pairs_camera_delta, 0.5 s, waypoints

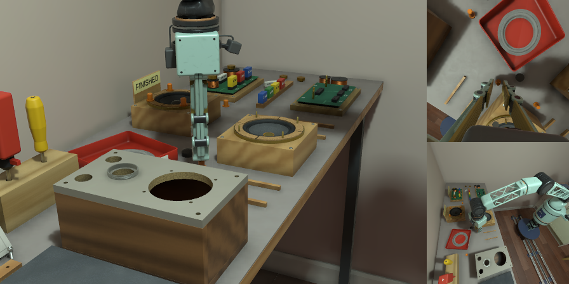R -27 7 1090, 2 93 37, -6 -37 93, 29. Camera 1316, -2 -93 -38

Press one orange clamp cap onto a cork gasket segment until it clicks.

position x=+1 y=+23 z=+12 grip=-1
